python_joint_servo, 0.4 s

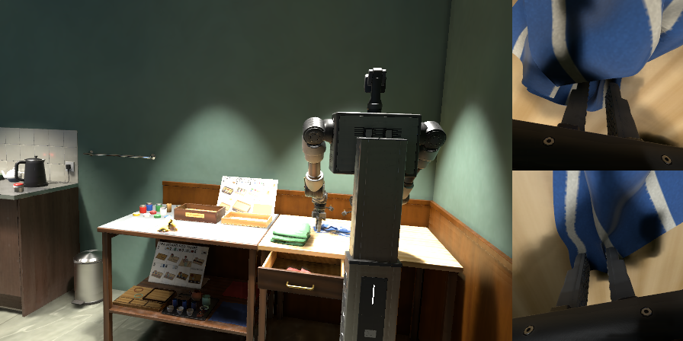R joints 27 -9 -31 52 3 -84 -62, 527 -75 815, 1 -14 -99, 100 0 1, 20. L joints 32 -4 -11 45 -3 -78 -60, 581 173 814, -1 3 -100, -97 -26 0, 19. Torso joints 939. Base. Camera -1604 362 1423, 99 10 -12, 10 -99 3
right.servo_j([0.474, -0.152, -0.533, 0.906, 0.059, -1.458, -1.087])
right.gripper.move(0.020)
left.servo_j([0.555, -0.074, -0.195, 0.790, -0.058, -1.364, -1.053])
left.gripper.move(0.019)
torso.move(0.939)
base.move(0.000, 0.000, 0.000)

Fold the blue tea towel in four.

right.servo_j([0.480, -0.154, -0.539, 0.886, 0.061, -1.448, -1.084])
right.gripper.move(0.019)
left.servo_j([0.562, -0.073, -0.196, 0.769, -0.057, -1.349, -1.053])
